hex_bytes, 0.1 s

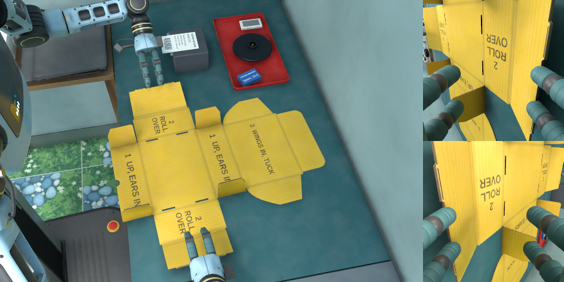R -36 941 345, -21 58 79, -15 -82 56, 61, tips 18 -40 131, 19 37 131, -19 37 131, -19 -40 131. L -175 941 852, 22 58 -79, -15 82 56, 61, tips 18 40 131, 19 -37 131, -19 -37 131, -19 40 131. Base. Camera 1022, -1 83 56, 100 1 0

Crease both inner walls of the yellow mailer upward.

7FF83D8007887FC7FE8328008008008008008008008008008008008008047BC7F887B7FD7FD8198007EE805800800800800800800800800800800800800
